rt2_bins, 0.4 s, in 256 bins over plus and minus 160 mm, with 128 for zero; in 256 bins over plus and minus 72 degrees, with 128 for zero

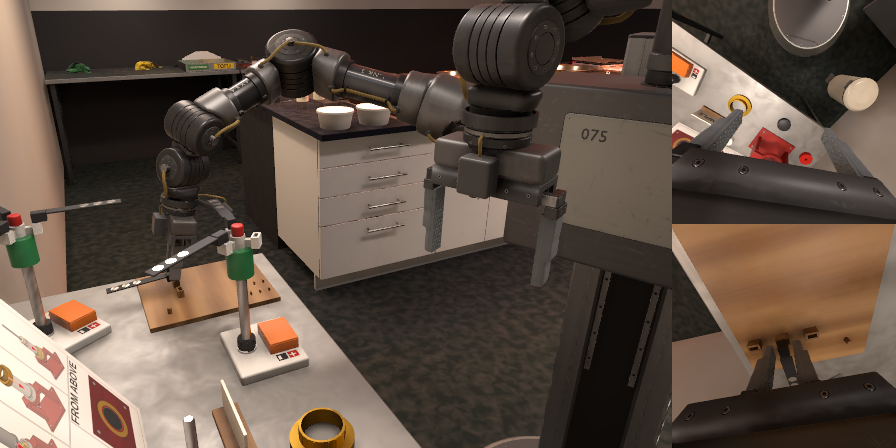R 448 -697 46, 19 -8 -98, 39 92 0, 26. L 452 -71 280, 0 0 -100, 0 100 0, 110. Base. Camera 927 131 522, -70 -60 -39, -65 76 0

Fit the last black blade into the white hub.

0 129 128 126 128 128 128 196 128 128 128 128 128 128 0 128 128 128
